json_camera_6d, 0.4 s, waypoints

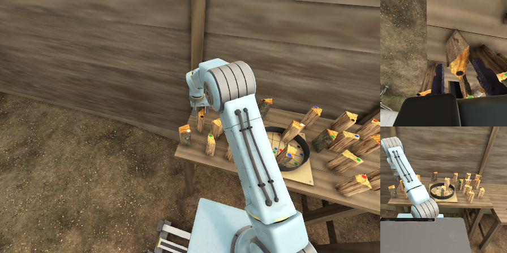R 30 -77 825, 0 62 79, 100 -7 5, 51. Base. Camera 733, 0 -62 -79
{"arm": {"position": [0.030, -0.077, 0.825], "rotation": [-0.083, -0.782, 0.617, 0.997, -0.067, 0.049], "gripper": 0.051}, "base": [0.000, 0.000, 0.000]}

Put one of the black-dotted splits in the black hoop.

{"arm": {"position": [0.034, -0.069, 0.836], "rotation": [-0.082, -0.783, 0.617, 0.997, -0.065, 0.049], "gripper": 0.051}, "base": [0.000, 0.000, 0.000]}
